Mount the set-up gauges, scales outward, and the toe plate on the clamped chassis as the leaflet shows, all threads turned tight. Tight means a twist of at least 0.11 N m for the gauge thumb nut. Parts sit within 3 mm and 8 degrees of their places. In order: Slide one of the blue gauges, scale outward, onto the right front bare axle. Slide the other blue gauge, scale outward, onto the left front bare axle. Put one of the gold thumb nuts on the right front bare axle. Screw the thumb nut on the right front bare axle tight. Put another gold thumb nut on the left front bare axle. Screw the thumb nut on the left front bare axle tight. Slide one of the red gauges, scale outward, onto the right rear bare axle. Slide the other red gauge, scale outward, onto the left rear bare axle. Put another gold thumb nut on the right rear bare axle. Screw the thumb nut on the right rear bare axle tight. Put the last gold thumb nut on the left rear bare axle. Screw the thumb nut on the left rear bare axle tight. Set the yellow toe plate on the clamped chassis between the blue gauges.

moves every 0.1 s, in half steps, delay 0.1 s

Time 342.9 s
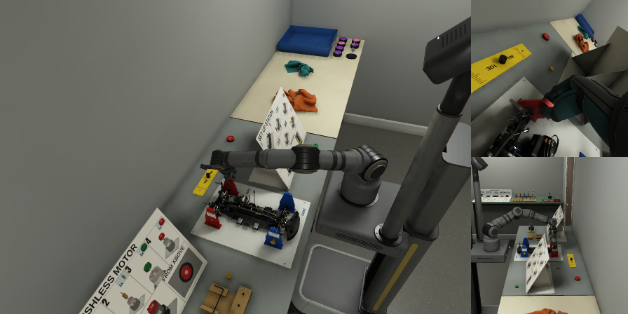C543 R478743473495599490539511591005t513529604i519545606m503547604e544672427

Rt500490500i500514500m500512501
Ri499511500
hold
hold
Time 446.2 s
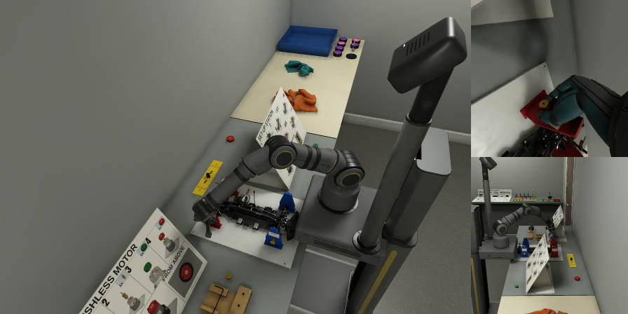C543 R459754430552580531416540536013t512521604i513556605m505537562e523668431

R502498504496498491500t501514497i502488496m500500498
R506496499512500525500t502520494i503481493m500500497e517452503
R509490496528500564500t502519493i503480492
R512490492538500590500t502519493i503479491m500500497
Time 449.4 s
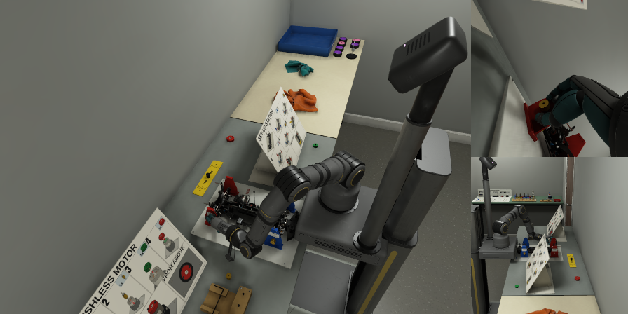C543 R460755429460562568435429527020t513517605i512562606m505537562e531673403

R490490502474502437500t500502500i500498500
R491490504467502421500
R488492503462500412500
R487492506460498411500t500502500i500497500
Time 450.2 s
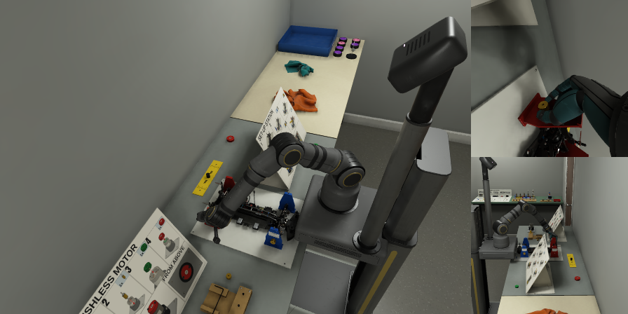C543 R459754429530587539409514538010t513523604i513554606m505537562e528660428

Rt500504500i500499500
Rt500503499i501494498
Rt501511496i502485494m500500498
Rt502519493i504477491m500500497
Rt502521492i504476490
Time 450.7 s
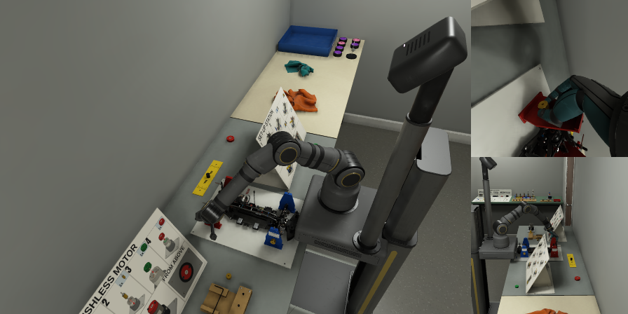C543 R459754430533587537409519538007t513525604i513552606m505537562e527661429

R503500501501500502500m500500497
R504500500506500513500
R505498497512500525500m500500497
R507498497520500546500i502477489
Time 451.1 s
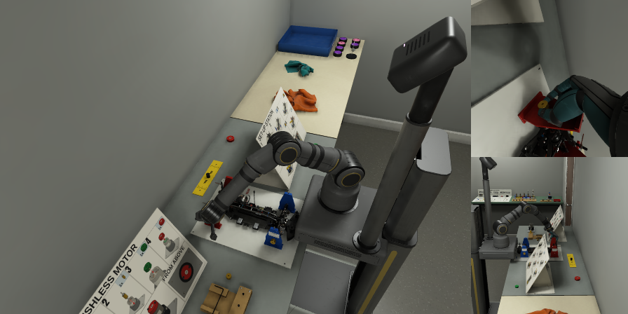C543 R459754430532587538409517538006t513526604i515551606m505537558e528660428

R509500496526500560500
R511502495529500570500t503520492m500500498
R511504495531500574500e518528412
R510506498531498574500
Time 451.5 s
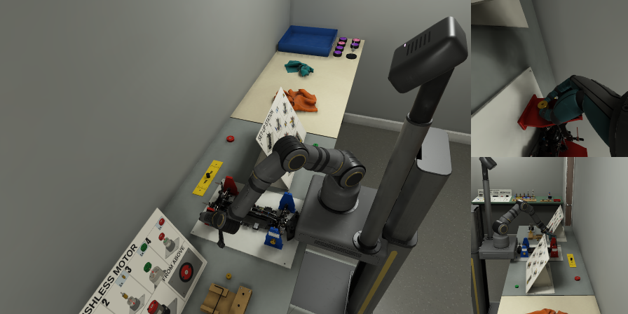C543 R460753429499585553411475538004t510528603i514551606m505537555e532659414

R509510500529498570500t506518494m500500498
R507512501525498561500
R504514503519498549500t506510497i502484494
R500512504512498530500t502503499i500495498m500500501
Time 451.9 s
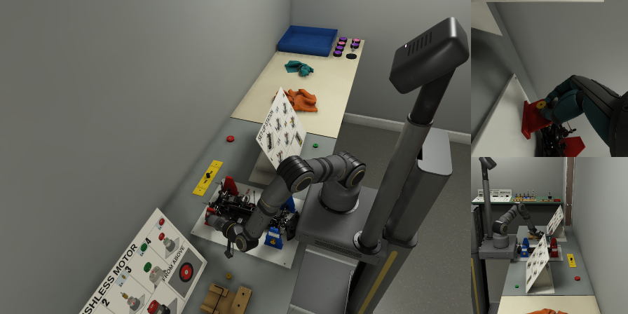C543 R461753429470570564427440531002t510530603i514550605m505537553e533667405

R498510505506498513500t500499500i500501500
Rt501498500
Rt501497501i500500499
R496502506t501497500i500500499
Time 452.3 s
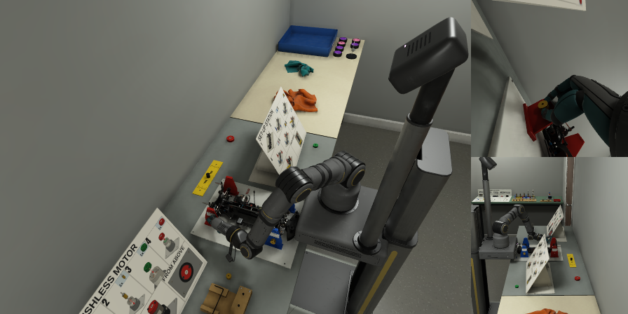C543 R461754428461562568435429527005t508529602i514554606m505537554e532673401

Rt501494501i500505500m500500501
Rt502491501i499506500m500499504
Rt503490502m500499506
Rt503493501i499502500m500500505
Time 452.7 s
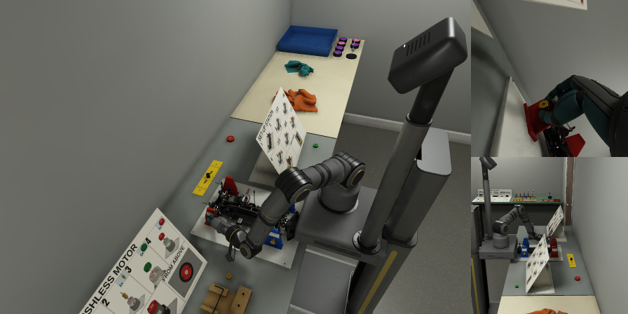C543 R460755429461562568435429527013t510522603i514558606m505537556e532673401

R501500502499500498500t501499501m500500504
R498498501494500487500t500502500m500500502
R496494502490500474500i500499500
R493492503481500456500m500500501
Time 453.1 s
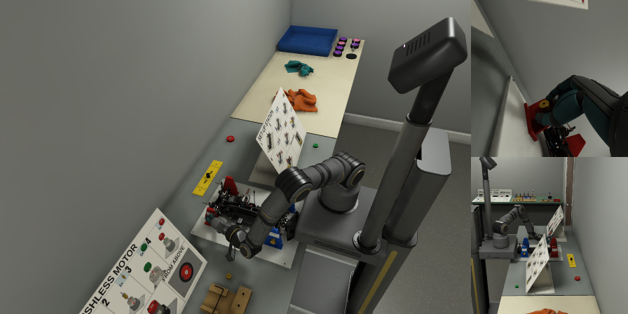C543 R460755429462564567433431528019t513517605i513561606m505536561e532672402

R493492503476500440500t500501500
R491492504471502430500
R491492504468500427500
R489494505468500427500
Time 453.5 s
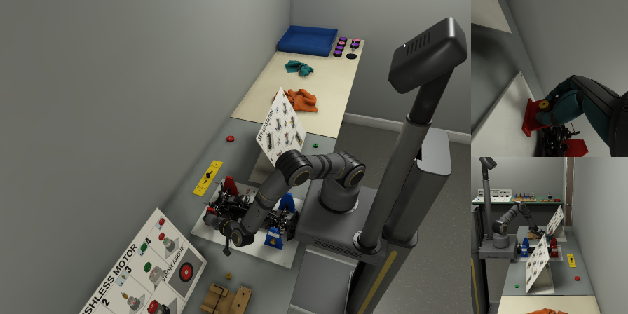C543 R460754429491582556413466537017t513519604i513560605m505536562e532660414

R490496507469498430500t500502500i500497500
R492498506474498440500t500505500i500495500
R494500507480498452500i500495500
R498500505486498471500t500505500i500494500
